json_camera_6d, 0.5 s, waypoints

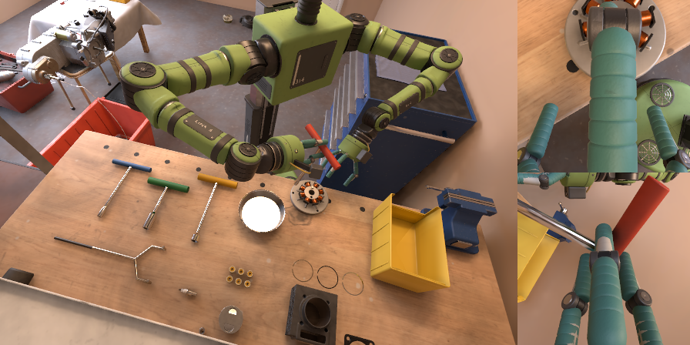R 153 -63 628, 81 -18 56, -20 -98 -3, 27. L 245 15 837, -54 80 28, -84 -52 -13, 102. Camera 760, 8 -55 -83
{"right": {"position": [0.153, -0.063, 0.628], "rotation": [-0.555, 0.085, 0.828, -0.199, -0.980, -0.033], "gripper": 0.027}, "left": {"position": [0.245, 0.015, 0.837], "rotation": [-0.042, 0.301, -0.953, -0.842, -0.523, -0.128], "gripper": 0.102}}

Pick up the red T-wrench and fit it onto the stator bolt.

{"right": {"position": [0.181, -0.036, 0.629], "rotation": [-0.371, -0.044, 0.928, -0.158, -0.981, -0.110], "gripper": 0.000}, "left": {"position": [0.245, 0.015, 0.837], "rotation": [-0.042, 0.300, -0.953, -0.842, -0.524, -0.128], "gripper": 0.102}}
